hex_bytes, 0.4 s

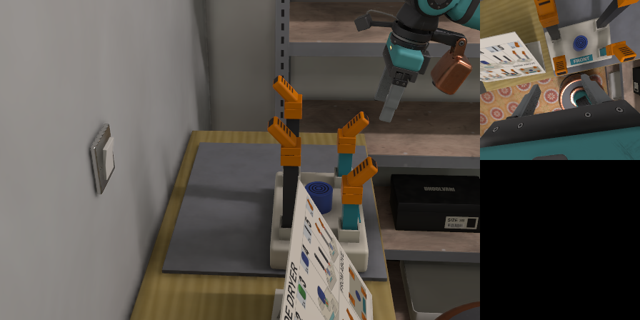R 253 507 1106, -25 97 2, 8 0 100, 80. Base. Camera 873, -1 49 87, 100 2 0

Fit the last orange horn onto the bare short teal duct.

done
